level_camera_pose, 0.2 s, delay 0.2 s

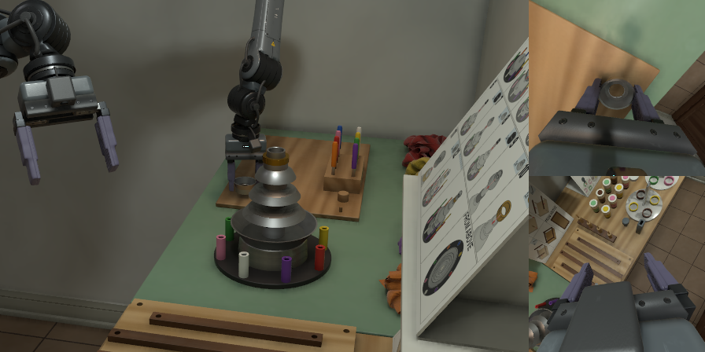R -248 364 869, 31 77 -56, -88 0 -48, 94. L -31 680 1542, 0 100 -1, -100 0 -8, 54. Camera 1561, 1 39 92, 100 -2 0
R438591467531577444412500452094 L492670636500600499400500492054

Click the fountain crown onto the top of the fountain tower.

L495653625500600499400500492044
